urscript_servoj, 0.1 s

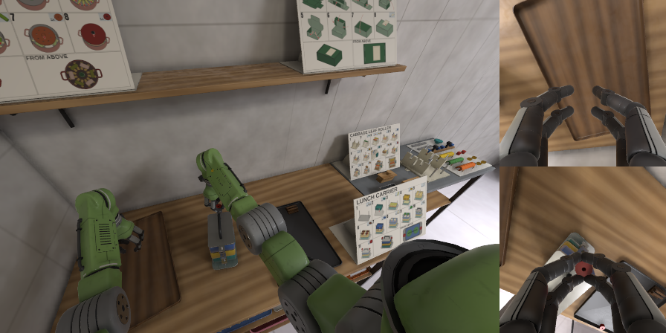R joints -14 34 45 17 140 119 -151, 641 -61 1032, 0 0 -100, 56 -83 0, 0, tips 19 -8 146, 18 5 146, -18 9 145, -18 -5 146. L joints 10 17 44 44 131 133 22, 593 290 999, -1 0 -100, 16 99 0, 27, tips 18 21 147, 18 -21 147, -18 -22 147, -18 22 147. Torso joints 833. Base. Camera 116 -27 1689, 72 -25 -65, -32 -95 0
servoj([-0.2390, 0.5968, 0.7933, 0.2995, 2.4366, 2.0802, -2.6342]) # right
rq_move(255) # right
set_thumb([0.019, -0.008, 0.146]) # right
set_index([0.018, 0.005, 0.146]) # right
set_middle([-0.018, 0.009, 0.145]) # right
set_ring([-0.018, -0.005, 0.146]) # right
servoj([0.1781, 0.3009, 0.7646, 0.7641, 2.2909, 2.3155, 0.3769]) # left
rq_move(201) # left
set_thumb([0.018, 0.021, 0.147]) # left
set_index([0.018, -0.021, 0.147]) # left
set_middle([-0.018, -0.022, 0.147]) # left
set_ring([-0.018, 0.022, 0.147]) # left
set_torso([0.833])
set_base([0.000, 0.000, 0.0000])

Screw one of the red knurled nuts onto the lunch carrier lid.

servoj([-0.2383, 0.5852, 0.8039, 0.3022, 2.4345, 2.0838, -2.6376]) # right
rq_move(254) # right
set_thumb([0.019, -0.005, 0.145]) # right
set_index([0.018, 0.001, 0.144]) # right
set_middle([-0.018, 0.006, 0.144]) # right
set_ring([-0.018, -0.002, 0.145]) # right
servoj([0.1782, 0.3001, 0.7654, 0.7646, 2.2905, 2.3162, 0.3764]) # left
rq_move(200) # left
set_thumb([0.018, 0.022, 0.147]) # left
set_ring([-0.018, 0.021, 0.147]) # left
set_base([0.000, 0.000, -0.0002])
